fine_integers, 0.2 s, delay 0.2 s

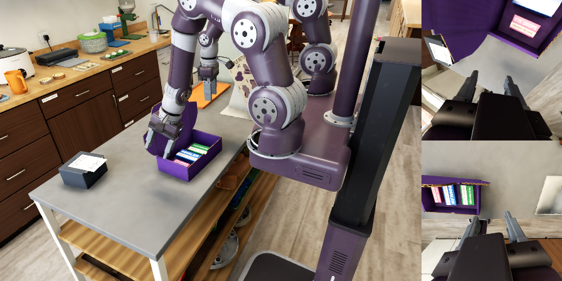R 451 -159 220, 1 0 -100, 24 -97 0, 56. L 451 188 159, 34 22 -91, -92 -12 -37, 60. Base. Camera -118 748 673, 46 -71 -53, -86 -51 -5
45080,-15854,21983,-31178,-3720,-107,5599,45113,18751,15874,-20858,17706,-1641,6016,0,0,0

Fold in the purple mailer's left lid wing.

45318,-12167,24722,-30697,-7618,-864,5599,48881,20970,16397,-22344,20537,-2185,6016,1,1,0
